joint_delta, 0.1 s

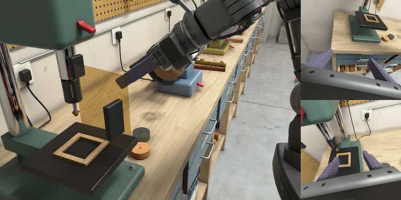R joints -3 11 41 102 105 -68 80, 577 -94 320, 77 -25 -59, -31 -95 0, 73. L joints -10 -14 -34 126 37 44 85, 476 264 174, 61 -53 -59, -65 -76 2, 110. Torso joints 538. Camera 542 460 536, -1 -89 -45, -100 3 -2

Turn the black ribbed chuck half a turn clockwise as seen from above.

done
